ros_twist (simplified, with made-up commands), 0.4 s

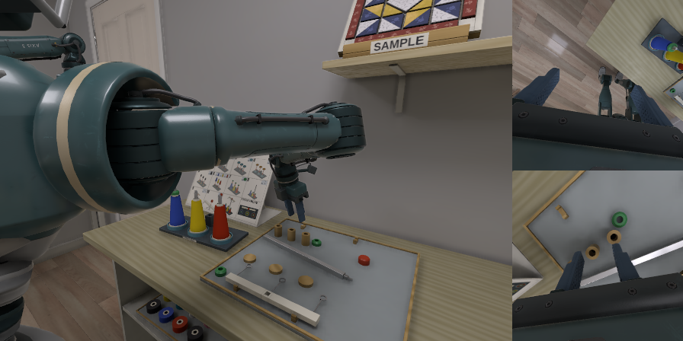R 534 -405 902, 20 -21 -96, -75 -66 -1, 44. L 494 308 1231, 0 0 -100, 0 -100 0, 110. Base. Camera -224 -430 1217, 96 20 -22, 20 -98 -1

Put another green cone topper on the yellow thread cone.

right_twist: {linear: {x: -0.011, y: -0.144, z: -0.060}, angular: {x: -0.04, y: -0.03, z: -0.29}}
right_gripper: {position: 0.044}
left_twist: {linear: {x: 0.000, y: 0.000, z: 0.000}, angular: {x: 0.00, y: 0.00, z: 0.00}}
left_gripper: {position: 0.110}
cmd_vel: {linear: {x: 0.000, y: 0.000}, angular: {z: 0.000}}
